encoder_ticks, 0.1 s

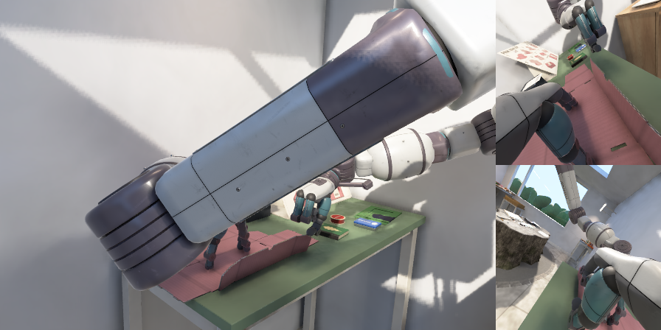R joints 47 56 -67 104 123 -44 -80, 498 -102 888, 0 43 -90, -1 90 43, 4, tips 24 27 133, 30 52 80, 7 50 80. L joints 54 33 -65 85 81 -56 -48, 642 28 821, 2 -2 -100, -10 99 -2, 118, tips 22 8 152, 30 -130 154, 6 -130 154. Torso joints 565. Base. Camera -67 669 1267, 69 -69 -21, -70 -71 3
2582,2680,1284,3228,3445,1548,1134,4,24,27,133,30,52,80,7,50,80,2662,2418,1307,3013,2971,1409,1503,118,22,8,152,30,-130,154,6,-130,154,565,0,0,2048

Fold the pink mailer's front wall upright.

2585,2679,1285,3227,3445,1547,1136,4,24,27,134,30,52,80,8,50,80,2670,2410,1292,3000,2953,1393,1518,103,23,7,153,30,-130,154,6,-120,157,564,0,0,2048
